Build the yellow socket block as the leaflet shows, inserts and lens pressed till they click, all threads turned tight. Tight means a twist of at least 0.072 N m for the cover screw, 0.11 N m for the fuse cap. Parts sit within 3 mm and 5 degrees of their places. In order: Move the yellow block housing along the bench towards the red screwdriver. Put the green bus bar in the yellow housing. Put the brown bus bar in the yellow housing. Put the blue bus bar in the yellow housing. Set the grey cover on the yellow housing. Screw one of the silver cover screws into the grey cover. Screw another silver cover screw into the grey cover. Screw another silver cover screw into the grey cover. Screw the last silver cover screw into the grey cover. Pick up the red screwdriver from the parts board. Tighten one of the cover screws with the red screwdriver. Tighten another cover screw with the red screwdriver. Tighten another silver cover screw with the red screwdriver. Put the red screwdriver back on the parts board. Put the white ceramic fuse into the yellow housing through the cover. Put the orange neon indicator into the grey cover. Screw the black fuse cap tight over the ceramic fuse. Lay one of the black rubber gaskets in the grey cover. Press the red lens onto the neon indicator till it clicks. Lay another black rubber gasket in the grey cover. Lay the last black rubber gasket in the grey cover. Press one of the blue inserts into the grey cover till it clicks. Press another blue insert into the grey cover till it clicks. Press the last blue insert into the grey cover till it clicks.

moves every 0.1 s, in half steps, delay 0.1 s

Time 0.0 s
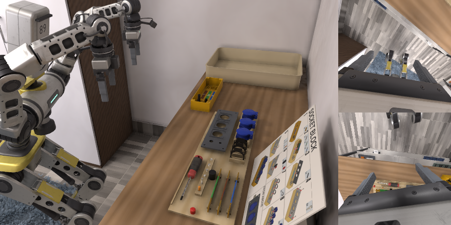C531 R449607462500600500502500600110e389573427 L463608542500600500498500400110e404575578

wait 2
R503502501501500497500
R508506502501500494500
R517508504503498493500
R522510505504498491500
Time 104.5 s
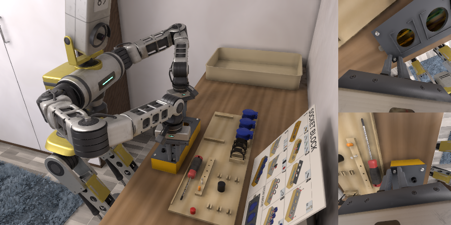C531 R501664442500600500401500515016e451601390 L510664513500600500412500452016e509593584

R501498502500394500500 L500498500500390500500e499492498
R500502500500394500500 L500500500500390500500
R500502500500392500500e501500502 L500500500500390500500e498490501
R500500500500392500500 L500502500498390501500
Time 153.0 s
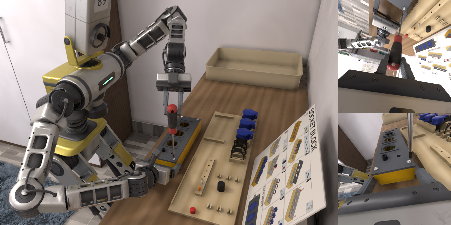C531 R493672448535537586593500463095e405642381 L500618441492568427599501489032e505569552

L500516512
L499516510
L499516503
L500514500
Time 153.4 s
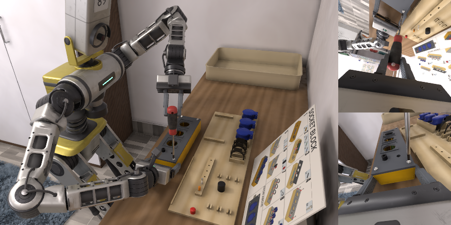C531 R493672448535537586593500463095e405642381 L500620442492568427599501489032e505569553

L500512500499504498500
L500510500500522500500
L502510499502540499500
L503510501500548500500
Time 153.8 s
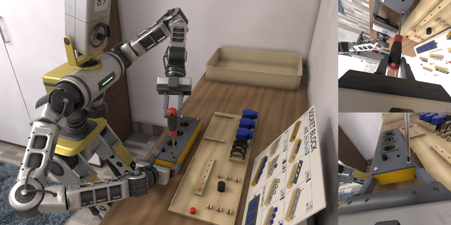C531 R493672448535537586593500463095e405642381 L500621442487568428598500483032e508573554

L500508500500548500500
L500508500500550500500
L499508498499550498500
L497508499499552498500
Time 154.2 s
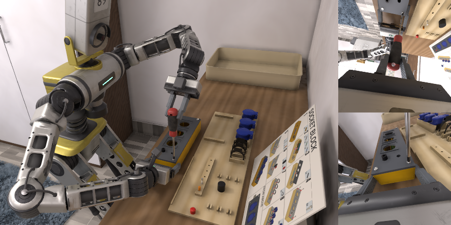C531 R493672448535537586593500462095e405642381 L501622442462568437586501450032e515589549

L497508499499552498500
L497508499499552498500
L497508499499550498500
L497508499500532500500
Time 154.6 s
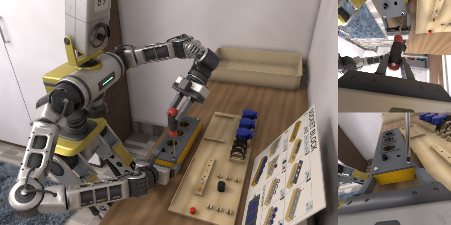C531 R493672448535537586593500462095e405642381 L501622442443568454563501422032e515595537

L497508499500514500500
hold
hold
R500500500499500498515
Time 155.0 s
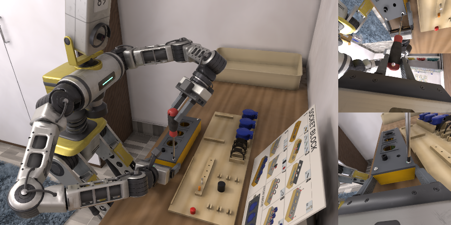C531 R493672448535537586593500462095e405642381 L501622442437568462553501415032e514596531

hold
hold
R499502498498498501500
R498500497 L498508501500502500500
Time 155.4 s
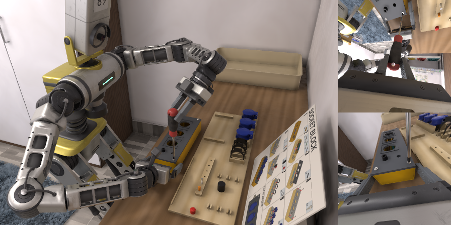C531 R493672448535537586592499462110e405642380 L500622442437568462552501415032e514597531

R492492479 L500508500499494498500
R484478458 L500506500500486500500e506492525
R478458445 L499498498500488500500
R479442443496498498500 L500490500502492499500
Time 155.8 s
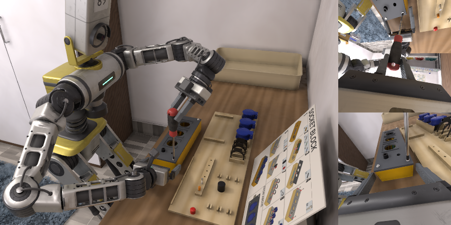C531 R491670443535538586593500463110e402639379 L500622442439568459557501418032e514596534

R480448449487494494500 L506480506510486505500
R483464457479488489500 L513478513523472514500
R485478457469482484500 L521490522536450525500
R486486455459476479500 L528502530548430532500
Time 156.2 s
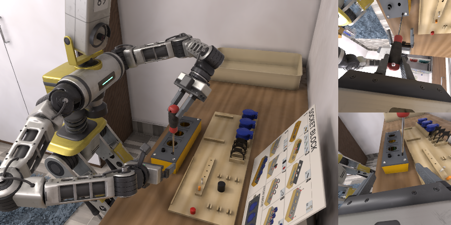C531 R486659432533544584594492467110e397629377 L502619444441569457566511426032e514592536

R483492449443466472500 L534508536554420537500
R482498441430458466500 L534510536554418542500e495468545
R482502436426448468500 L533512534551416544500
R480502437429438476500 L532514532549414545500
